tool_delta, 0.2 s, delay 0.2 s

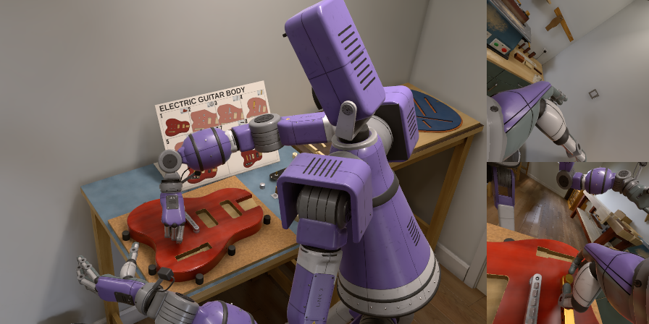R -133 1115 1178, 0 100 0, 14 0 -99, 11, tips 18 28 106, 18 66 107, 6 43 74, -10 40 66. L -248 872 859, -32 0 95, 94 -12 32, 96, tips 15 12 123, 21 -106 124, 4 -106 125, -13 -107 122. Base. Camera 1181, 3 58 81, 100 -5 0

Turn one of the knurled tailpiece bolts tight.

R500500500501500501493t500504500i501496500m500500500r500500500 L500500500 B500500500
